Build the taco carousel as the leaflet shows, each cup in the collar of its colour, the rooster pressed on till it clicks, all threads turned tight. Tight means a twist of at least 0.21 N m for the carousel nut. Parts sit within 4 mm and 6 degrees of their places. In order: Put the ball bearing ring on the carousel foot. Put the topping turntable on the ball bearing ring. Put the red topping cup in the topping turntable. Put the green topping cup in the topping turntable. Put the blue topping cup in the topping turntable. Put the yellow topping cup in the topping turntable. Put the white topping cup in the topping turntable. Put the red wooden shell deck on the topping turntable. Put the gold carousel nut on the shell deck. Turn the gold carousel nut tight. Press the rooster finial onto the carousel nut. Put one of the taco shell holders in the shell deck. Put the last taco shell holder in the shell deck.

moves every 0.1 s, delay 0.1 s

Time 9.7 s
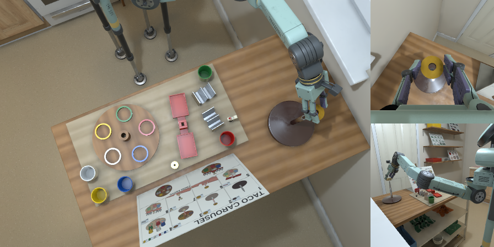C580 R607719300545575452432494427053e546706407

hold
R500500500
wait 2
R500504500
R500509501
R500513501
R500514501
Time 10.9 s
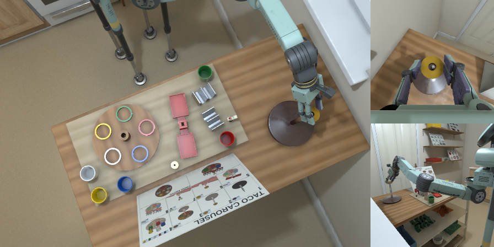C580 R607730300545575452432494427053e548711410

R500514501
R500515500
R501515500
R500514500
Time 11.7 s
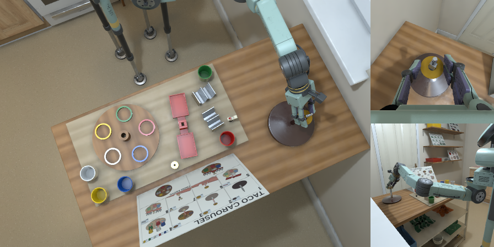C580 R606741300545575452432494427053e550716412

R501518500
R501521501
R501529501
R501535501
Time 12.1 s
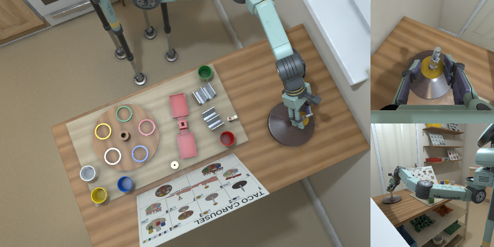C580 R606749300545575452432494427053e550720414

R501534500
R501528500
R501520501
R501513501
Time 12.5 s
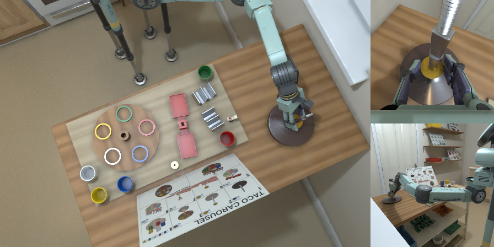C580 R606762300545575452432494427053e551726415

hold
hold
R501500500
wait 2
R501500500500500500514
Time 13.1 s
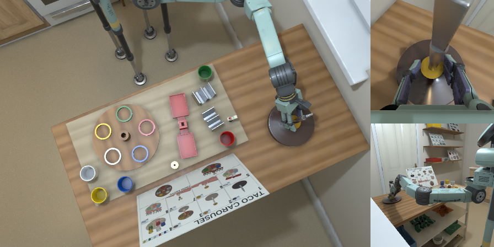C580 R606766300545575452432494427053e552728416

hold
R501500500
hold
hold
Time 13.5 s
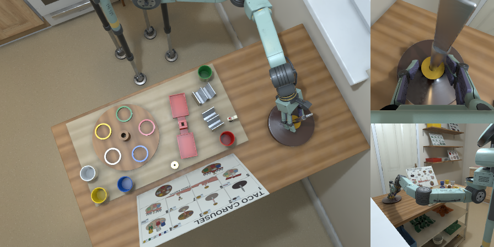C580 R607766300545575452432494427067e552728416

hold
hold
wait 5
R498494501
R496488503
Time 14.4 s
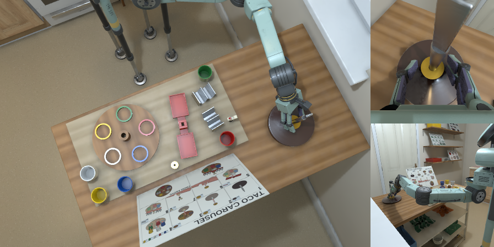C580 R607766300545575452432494427067e552728416

R493481506
R489479508
R477481509500501500500
R464484508500503500500
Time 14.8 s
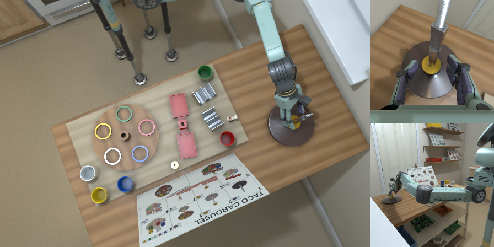C580 R601757303545575451432494427067e551723420

R453487507500506500500
R446488504500510500495
R443491503500513500500
R442492501500515499500
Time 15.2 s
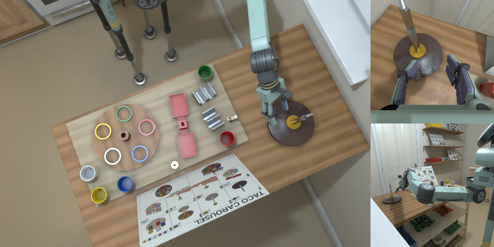C580 R583752306541574447425494435064e551720426

R442493500500516499500
R441493499501516500500
R442494499500515500500
R441495498500516500500
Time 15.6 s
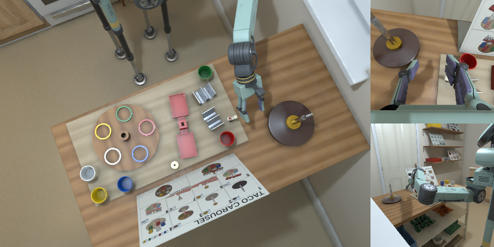C580 R555749306528574438411496455062e550719432

R442495497500516500500
R441496497500516500500
R440496497499516499500
R442497497499515499500
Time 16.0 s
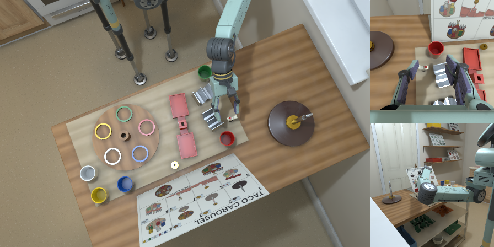C580 R534747305516573434404497473062e550718431

R442497496500516500500
R443498495500516500500
R443498495499515500500
R442499495499515500500
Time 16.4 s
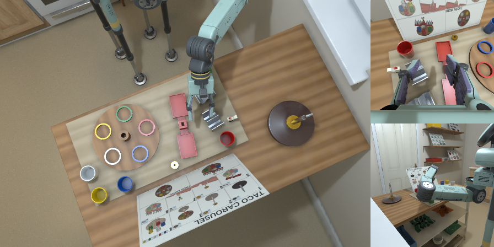C580 R510746303502573431400498495062e550718425

R441500494500516500500
R443501493500516500500
R442501493499516500500
R442502493499515500500
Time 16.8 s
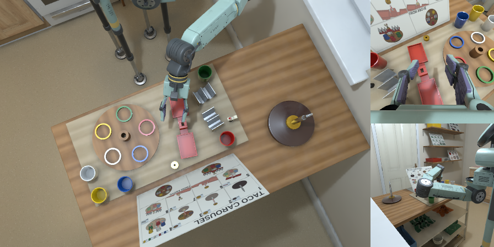C580 R482746300485572432402499520062e549716410

R443504491499515500500
R443505490499515500500
R445507488499514500500
R447510486499512500500
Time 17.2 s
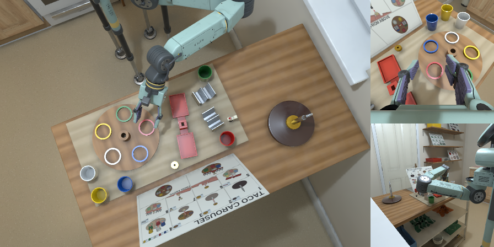C580 R458748296472571436409500540062e545716392

R452514484499509500500
R461515483499506500500
R475513486
R488510490
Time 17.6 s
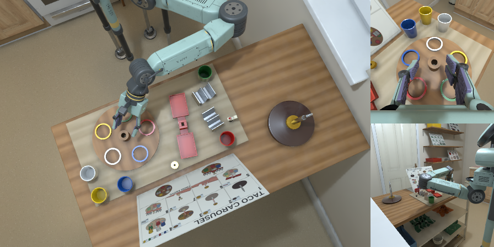C580 R442753290466571439413500549062e539716379

R496506495
hold
hold
hold
hold
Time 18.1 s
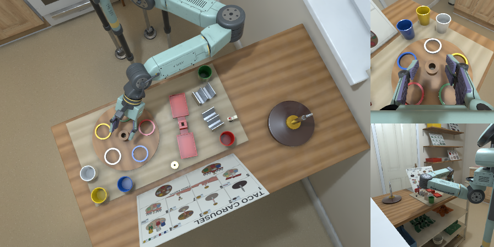C580 R440755288466571438413500549062e537717375

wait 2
R500506498
R499513497
R498522496
R498525495
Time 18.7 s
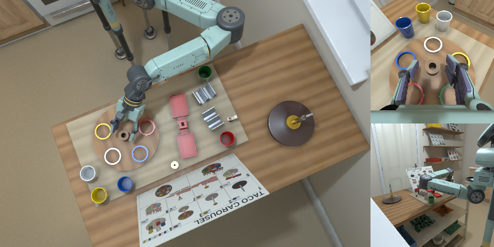C580 R440759288466571438413500549062e537719374

R498521496
R498513497500500501466
R499506499
R500503499
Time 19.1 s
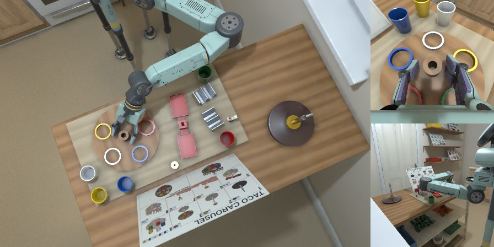C580 R439767286465571438413500549060e537724372

R500501500
hold
hold
hold
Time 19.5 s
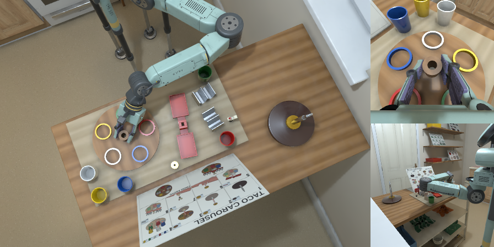C580 R439767286465571438413499549039e537724372

hold
R500494500
R501487501
R506479505
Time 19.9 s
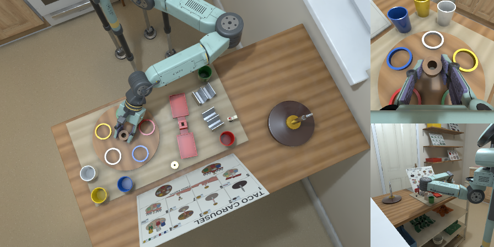C580 R439765286465571439413499549039e537723372

R514473511499499500500
R525469515499497500500
R535467517500494500500
R543468516500490500500
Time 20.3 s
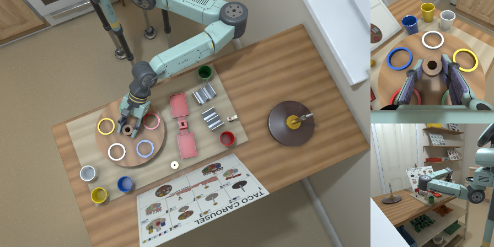C580 R447755291467571437411500546039e540719379

R547469514500488500500
R549471513500486500500
R550473512500485500500
R551475511499485500500
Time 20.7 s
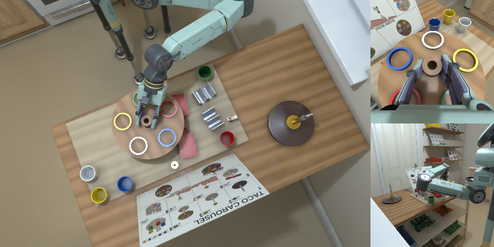C580 R466743297479571433405499530039e546713396

R554474510499484500500
R554475510500484500500
R554476509500484500500
R554478508500485500500
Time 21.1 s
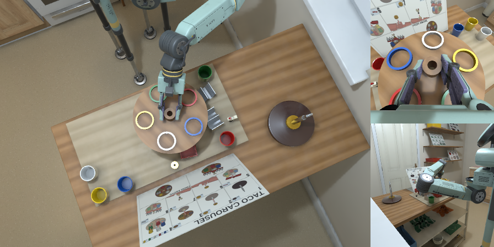C580 R491732302496571429400499505039e548709414

R554479508500485500500
R555479508500484500500
R554479507499484499500
R554480506499485499500
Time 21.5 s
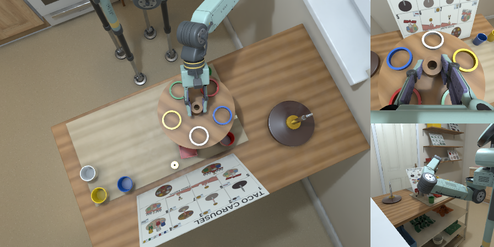C580 R514723305511571430401499483039e547706424

R555481506500485500500
R556482506500485500500
R556483506499484500500
R556484505499484499500
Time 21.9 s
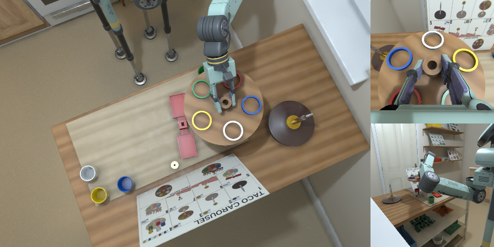C580 R537716307526571434407499462039e546703429

R556485505500485500500
R556486504500485500500e499496496
R556487503499485499500e504506488
R557489501500484499500e504506485
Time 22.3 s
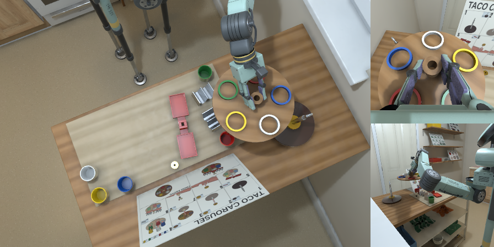C580 R558711309538571441416499445039e545701429

R557491500500484500500
R557493498500484499500
R556495496499485499500
R555501493499487499500
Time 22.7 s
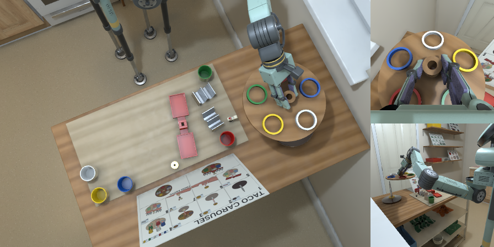C580 R585708308551571452433499426039e545701420

R554506490499489499500
R544513485500492499500
R534517483500495499500
R520517484
